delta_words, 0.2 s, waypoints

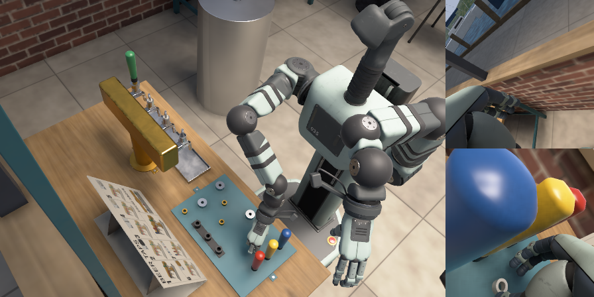R 198 1205 458, 0 100 0, -48 0 -88, 31, tips 13 18 105, 20 61 105, 5 61 105, -8 34 55. L 272 695 245, -1 100 0, 8 0 100, 81, tips 13 10 103, 18 -89 104, 3 -89 105, -11 -90 102. Base. Camera 1237, 5 81 58, 100 -7 0

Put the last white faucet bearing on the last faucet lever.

R left 2 away 1 tipaway 0 close 1t500500500i500499500m500499500r500500500 L right 0 tipaway 0 B500500500
